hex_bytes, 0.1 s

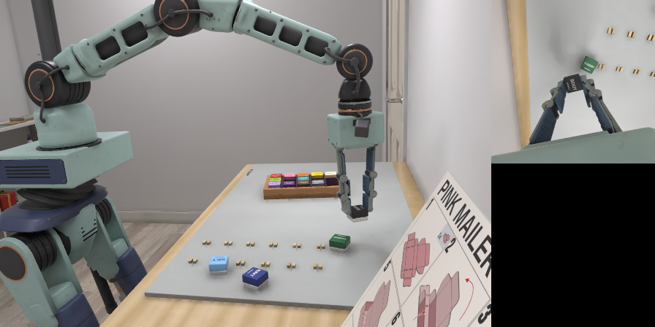R 205 303 815, 1 100 -1, -99 0 -17, 33. Base. Camera 401, -2 24 97, 100 8 0

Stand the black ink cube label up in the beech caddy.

6A67FA804806806A09D13800800800
